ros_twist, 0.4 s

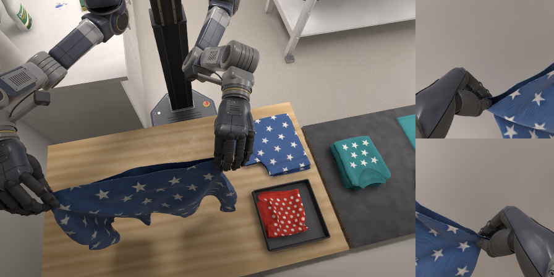R 742 -327 1361, 63 24 -74, 70 25 67, 0, tips 16 38 125, 22 52 126, 4 48 125, -13 47 122, -28 49 109. L 742 19 1361, 67 -24 -71, -66 24 -71, 0, tips 15 -42 124, 22 -51 126, 4 -47 125, -13 -47 122, -28 -49 110. Base. Camera 885 -49 1852, -39 10 -92, 22 97 1

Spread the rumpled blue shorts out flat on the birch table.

right_twist: {linear: {x: 0.001, y: 0.000, z: -0.001}, angular: {x: 0.00, y: 0.00, z: 0.00}}
right_gripper: {position: 0.000}
right_thumb: {thumb_x: 0.000, thumb_y: 0.000, thumb_z: 0.000}
right_index: {index_x: 0.000, index_y: 0.000, index_z: 0.000}
right_middle: {middle_x: 0.000, middle_y: 0.000, middle_z: 0.000}
right_ring: {ring_x: 0.000, ring_y: 0.000, ring_z: 0.000}
right_little: {little_x: 0.000, little_y: 0.000, little_z: 0.000}
left_twist: {linear: {x: 0.000, y: 0.000, z: 0.000}, angular: {x: 0.00, y: 0.00, z: 0.00}}
left_gripper: {position: 0.001}
left_thumb: {thumb_x: 0.000, thumb_y: 0.000, thumb_z: 0.000}
left_index: {index_x: 0.000, index_y: 0.000, index_z: 0.000}
left_middle: {middle_x: 0.000, middle_y: 0.000, middle_z: 0.000}
left_ring: {ring_x: 0.000, ring_y: 0.000, ring_z: 0.000}
left_little: {little_x: 0.000, little_y: 0.000, little_z: 0.000}
cmd_vel: {linear: {x: 0.000, y: 0.000}, angular: {z: 0.000}}
